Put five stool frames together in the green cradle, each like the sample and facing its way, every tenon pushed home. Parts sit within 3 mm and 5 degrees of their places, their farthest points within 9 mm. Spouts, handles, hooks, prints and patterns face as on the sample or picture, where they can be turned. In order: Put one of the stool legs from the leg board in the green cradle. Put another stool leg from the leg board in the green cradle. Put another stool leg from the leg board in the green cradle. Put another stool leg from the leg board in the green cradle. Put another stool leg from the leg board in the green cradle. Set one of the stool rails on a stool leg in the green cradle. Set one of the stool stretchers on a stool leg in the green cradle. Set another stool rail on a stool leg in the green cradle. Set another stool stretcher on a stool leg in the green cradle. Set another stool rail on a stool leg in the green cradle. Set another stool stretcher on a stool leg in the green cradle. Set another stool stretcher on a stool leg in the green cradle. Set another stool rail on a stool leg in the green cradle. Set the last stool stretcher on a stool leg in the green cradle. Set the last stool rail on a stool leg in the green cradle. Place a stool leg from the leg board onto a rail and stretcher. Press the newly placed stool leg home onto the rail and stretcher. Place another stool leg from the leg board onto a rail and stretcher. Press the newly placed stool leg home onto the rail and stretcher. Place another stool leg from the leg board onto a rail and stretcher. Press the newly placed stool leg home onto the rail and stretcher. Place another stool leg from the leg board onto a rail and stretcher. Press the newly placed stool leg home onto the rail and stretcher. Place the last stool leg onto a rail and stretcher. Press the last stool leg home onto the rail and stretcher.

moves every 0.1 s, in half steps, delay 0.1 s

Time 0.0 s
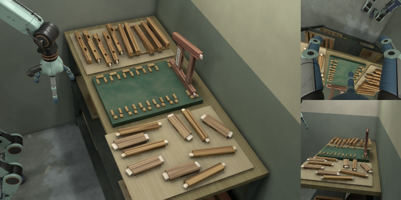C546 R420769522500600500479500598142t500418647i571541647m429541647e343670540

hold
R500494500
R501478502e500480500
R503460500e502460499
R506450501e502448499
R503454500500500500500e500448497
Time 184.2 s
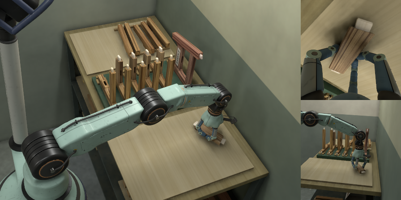C546 R585822511500600500434500425036t500460647i508518639m493518639e514735467

Ri492477491m508476490
R500496500
R500478500t500539484i493476491m507475490
R498452501502500499500
R493418504506496498500
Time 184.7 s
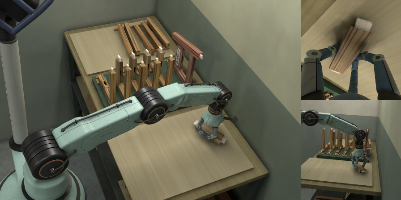C546 R585819511500600500434500425036t500460647i508517640m493517640e514733467

R485392510512492493500i494475491m506475490
R470380520519488489500
R453380531524484485500i496475491m505474490
R441386541527482483500
R430394547529480479500t500539483m504474491
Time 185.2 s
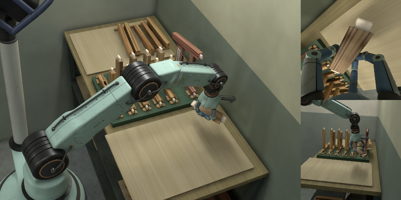C546 R578790517509598517443519420036t500460647i507517640m493517640e505702463

R421406552528480474500i497474492m503474491
R412414557527480473500
R406424559525480471500i498474492m502473491
R403432562524480470500
R400440562523482468500i500474492m501473492
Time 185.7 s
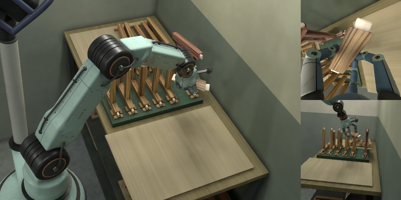C546 R556766533527586544468551420036t500459647i508516640m493517640e482672456

R396446563522482467500
R389452563519482463500
R389460563515484462500i501474493m500473492
R386470563512486461500
R380476563510486458500i502473493m499472493
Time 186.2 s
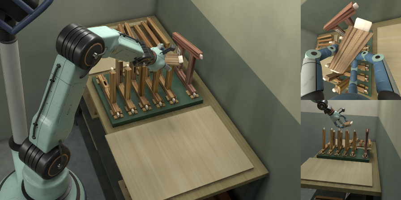C546 R527752550544564563501570428035t500458647i508516640m493516640e463661451

R379486558506488456500
R377498555500490453500
R376514551495494450500
R375528546489496446500
R381548539483502442500i503473493m498473492
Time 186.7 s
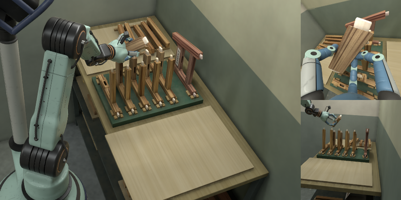C546 R493751565561540568537561430035t500458647i508515640m492515641e450661461

R389566529478508435500
R401588522471518431500
R421604514471524431500
R447608505476524442500
R470598499481520458500
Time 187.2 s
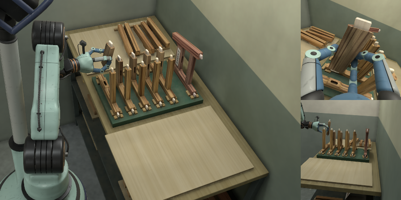C546 R468773570585510551550514415035t500458647i508515640m492515640e430686493

R490572498491512479500
R499546498498506491500
R500522500500502497500
hold
hold
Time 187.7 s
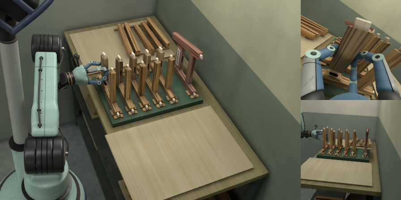C546 R465787569590499543543501410035t500458647i509515640m492515640e423709506

hold
hold
R500508497500502500500
R499516496
R500518497
R500514500t500542482i503474494m497473493
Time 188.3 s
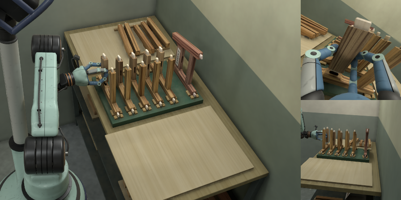C546 R465788569590499543543502410035t500458647i509515640m492515640e422710506

R500512500
R500512500
hold
hold
hold
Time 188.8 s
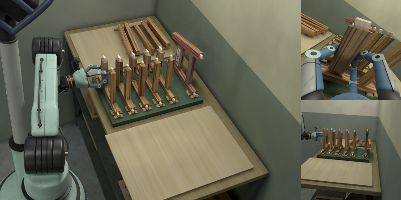C546 R465791569590499543543502410035t500458647i509515641m492515640e422713507

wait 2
R500508497502502499500
R502516496
R500522497
R500522497
R502522499
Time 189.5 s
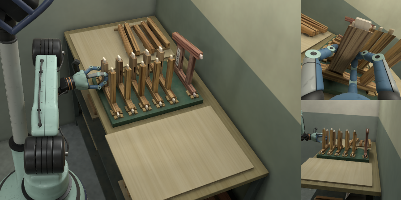C546 R466794568591498542542503409035t500458647i509515641m493515640e422715508

R500522500
hold
R502514499m495473494
hold
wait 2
R500504500t500523494i497489497m498488498
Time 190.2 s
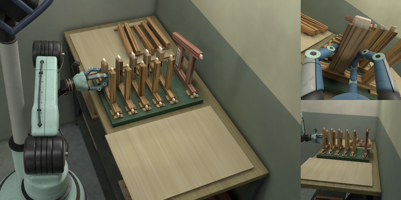C546 R465796568591498542542504409036t500457647i511515641m494515640e422717509

R500498500t500501500i499500500m499500500
R501498502497500500500t500498500i502501500m498501500
Rt500496500i505501501m497502500
Rt500490500i519507503m482507503
Rt500486500i530513504m467512505
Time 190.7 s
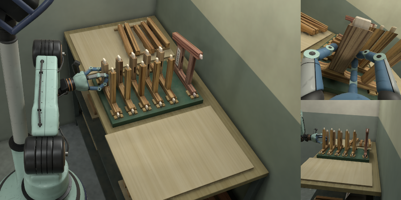C546 R466795568591498542542502409043t500453647i513517642m491517640e422717509

Rt500492500i528509504m470508505
Rt500501500i516503502m481503503
Rt500508500
Rm498499500
Ri500499500m499499500
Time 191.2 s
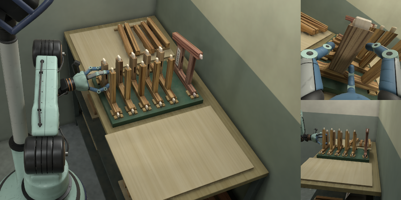C546 R466795569591498542542502409083t500449647i542525646m459525646e422717509

Rt500502500
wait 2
R480500491
R458500480497500500500
R443498459487492500500
R445494437474482503500t500506500i495497500m505497500
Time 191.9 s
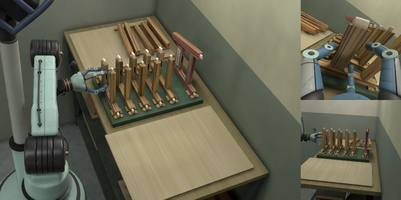C546 R461795567591499542542501409081t500451647i542524646m459524646e419716508

R479486409456476510500t500512500i490494500m510494500
R518482387444472517500t500512500i490494500m510494500
R552476384445478527500t500504499i497498500m502498500
R574472389451486535500t500509497i489493497m511493497
R587468402462492539500t500504500i496498500m504498500
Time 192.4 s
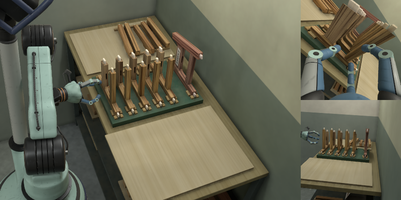C546 R459792543578528555562475425060t500463647i533519646m467519647e422689495

R595464408471498540500t500509498i489494497m511494497
R601460419479500538500t500520494i477487490m523487490
R606458428485500538500t500498501i502501501m498501501
R610456438487496534500
R612454447489492530500
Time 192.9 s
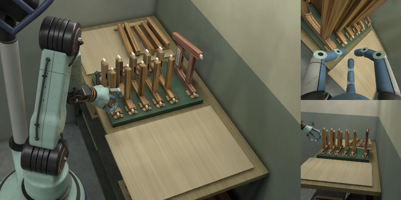C546 R485784519558566547573482434022t500479643i515509641m485509641e449660459

R615452454486484527500
R616452461482476522500
R615452470476466518500
R614454478472454516500
R612456482466444515500
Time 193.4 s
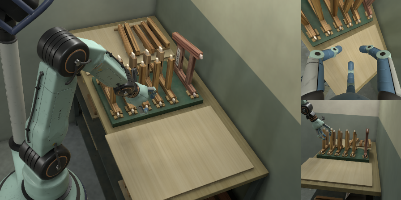C546 R515771508533584544587491452051t500466647i529517646m472516646e455654437

R607454492460438515500
R601456500455436511500
R594460507451438510500
R585464512457448507500
R575470516467462504500
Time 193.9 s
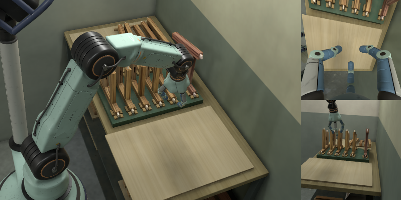C546 R543759506503598518599495510051t500466647i529517646m471516646e475665447

R553486513479478499500
R531500513490490498500
R513504510
hold
R498500501500500500500
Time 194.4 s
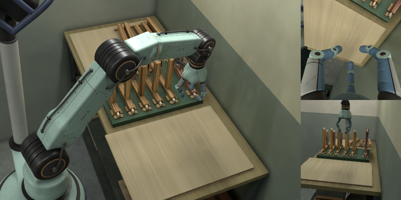C546 R556756508500600500596500529051t500466647i529517646m471516646e487676456

hold
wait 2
B500501500
B500503500
B500505500
R500500503 B500507500
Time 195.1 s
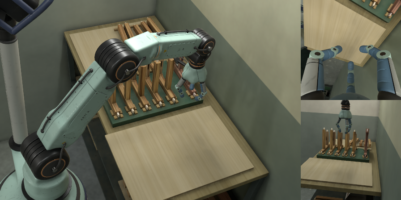C546 R556756508500600500596500529051t500466647i529517646m471516646e487676457

B500509500
B500511500
B500513500
B500515500
B499517500
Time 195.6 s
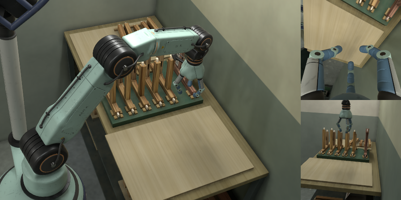C546 R554756513500600500596500529051t500466647i529517646m471516646e485676462

B499519500
B500521500
B500522500
B500524500
B500526500
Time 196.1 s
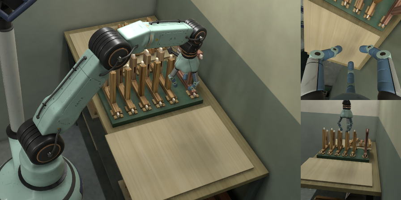C546 R549756523500600500596500529051t500466647i529517646m471516646e480676471

B500528500
B499529501
B499530501
B500531500
B500533500
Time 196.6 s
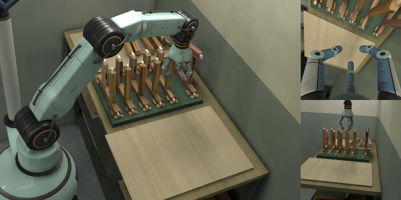C546 R543756537500600500596500530051t500466647i529517646m471516646e474676485

B499534500
B499535500
B500536500
B500537500
B499538500
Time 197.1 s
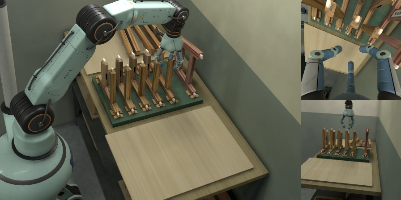C546 R535756554500600500596500529051t500466647i529517646m471516646e467676502

B499539500
B500540500
B500540500
B499540501
B499540501
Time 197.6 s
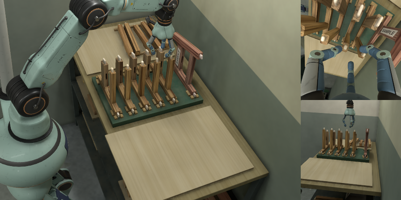C546 R527756573500600500596500529051t500466647i529517646m471516646e458676522

B500541500
B500541500
B499541500
B499541500
B499541500
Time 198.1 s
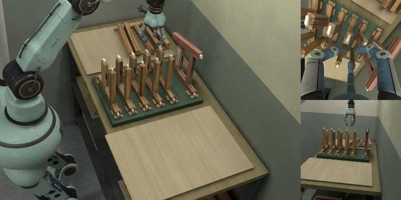C546 R518756594500600500596500530051t500466647i529517646m471516646e449676542

B500540500
B500540500
B500540500
B499539501
B499538501
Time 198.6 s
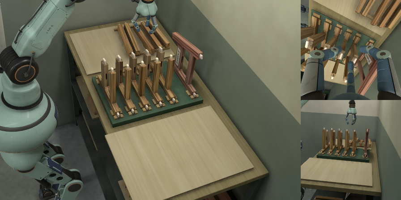C546 R509756614500600500596500530051t500466647i529517646m471516646e441676562

B499537500
B500537500
B500535500
B500534500
B499533500
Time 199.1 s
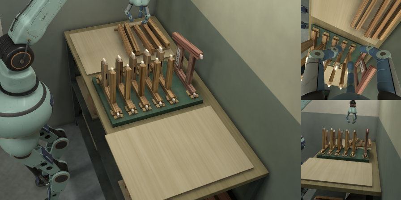C546 R501756632500600500595500530051t500466647i529517646m471516646e432676580

B499532500
B500531500
B500530500
B500528500
B499526500
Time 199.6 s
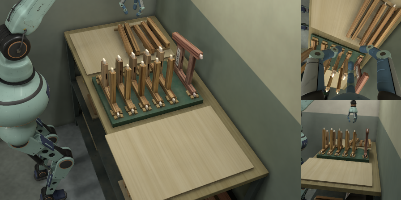C546 R494756648500600500595500530051t500466647i529517646m471516646e425676596

B499525500
B500523500
B500521500
B500519501
B500518501
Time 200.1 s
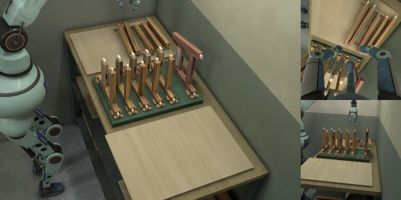C546 R489756660500600500595500530051t500466647i529517646m471516646e420676608

B500516500
B500514500
B500511500
B499509500
B499508500
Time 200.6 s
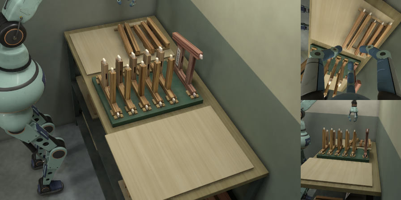C546 R485756668500600500595500530051t500466647i529517646m471516646e417676616

B500506500
B500503500
hold
hold
hold
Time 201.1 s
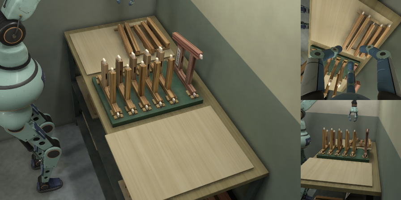C546 R484756670500600500595500530051t500466647i529517646m471516646e415676618

hold
hold
hold
R500524500498500501500
R500552500
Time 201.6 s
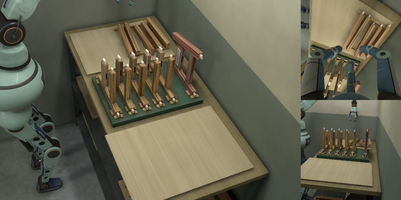C546 R484756670500600500595500530051t500466647i529517646m471516646e415676618

R504588502498500501500
R506614501
R506630501
R506634501
R506624501502500499500
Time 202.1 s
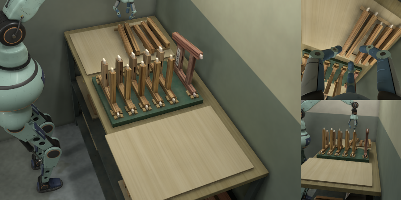C546 R485781670499600499595501530051t500466647i529517646m471516646e421684622

R503608500502500496500
R501578502
R500548500500500500500
R500524500
hold
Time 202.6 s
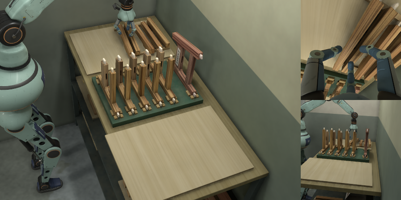C546 R486806670500600499595500530051t500466647i529517646m471516646e428695626

hold
hold
hold
R499512498
R499524498
R499528498
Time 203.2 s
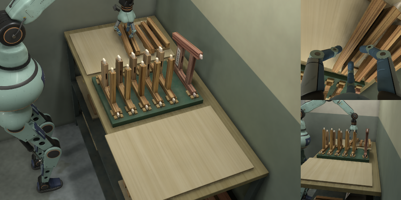C546 R486808670500600499595500530051t500466647i529517646m471516646e428695627

R500524500
R500514500
R499506498
R493502498
R487500497
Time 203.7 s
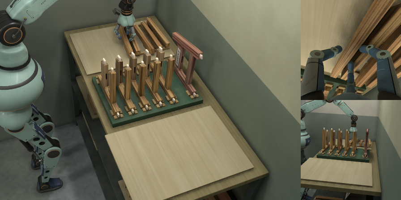C546 R485813669500600499595500530051t500466647i529517646m471516646e429698627

R483500496
R483500496
R493502498
R503506500
hold
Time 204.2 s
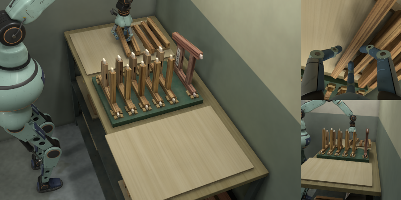C546 R482813669500600499595500530051t500466647i529517646m471517646e428696627

hold
R500500500
hold
R500502500
R501508502
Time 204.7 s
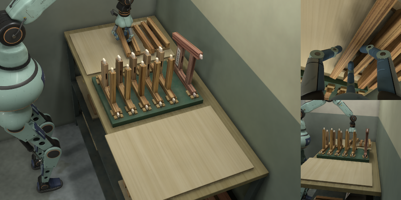C546 R483814669500600499595500530051t500466647i529517646m471517646e428696627

R503516500
R503518500
R501516502
R500508500
R500502500
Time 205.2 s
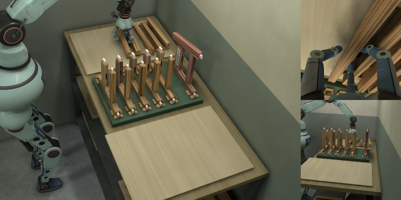C546 R483817669500600499595500530051t500466647i529517646m471516646e429699628

Rt500506500i495497500m505497500
Rt500512500i490494500m510494500
Rt500512500i490494500m510494500
Rt500511500i490494500m510494500
Rt500511495i489492494m512492494
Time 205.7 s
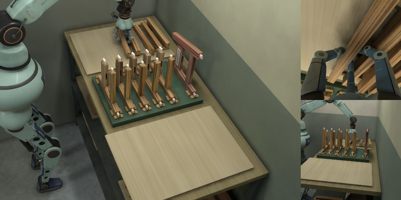C546 R483817669500600499595500530036t500474647i522514647m478513647e430699628

Rt500522488i477484484m524484484
Rt500531480i469478474m530478474
Rt500530482i474481478m525481478
Rt500534480i481480483m519480482
Rt500533481i480480482m520480481
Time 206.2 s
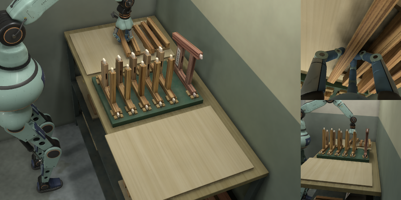C546 R483818669500600499595500530018t500476646i506512640m495512640e430699628

Rm520480482
R500496500
R500478500
R500456497502504499500m520480481
R507432481500518497500
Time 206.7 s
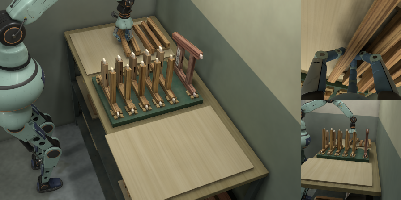C546 R483816669500600499595500530017t500476646i505512641m495512641e429698628

R518416462502534496500
R527414444502558496500
R536418431499578496500
R538426424499586496500
R540430423501588494500
